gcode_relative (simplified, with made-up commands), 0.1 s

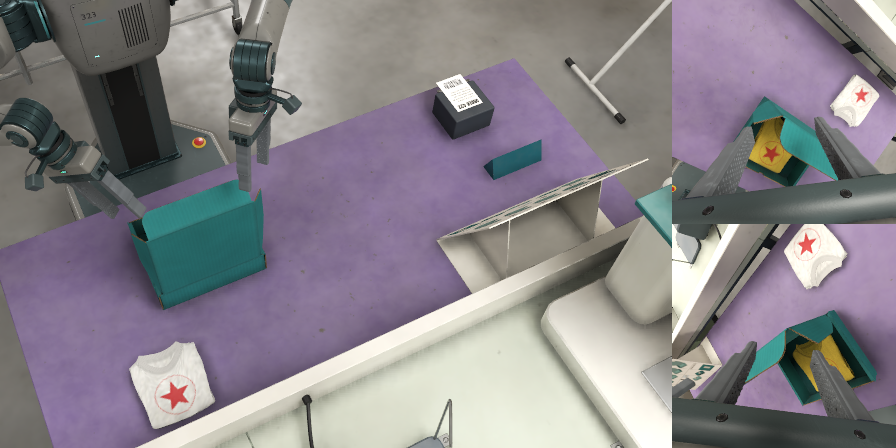R 730 -163 351, 35 40 -85, -64 -56 -53, 72. L 759 100 360, 19 -14 -97, 67 -71 23, 80. Base. Camera 1698 -226 1669, -48 27 -84, 45 89 2

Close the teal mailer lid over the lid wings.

T1 G91 G1 X5.1 Y0.0 Z1.4 A-2.8 B0.8 C0.1 S75.5
T2 G91 G1 X3.0 Y0.4 Z-0.9 A-0.3 B-0.6 C-0.1 S77.4
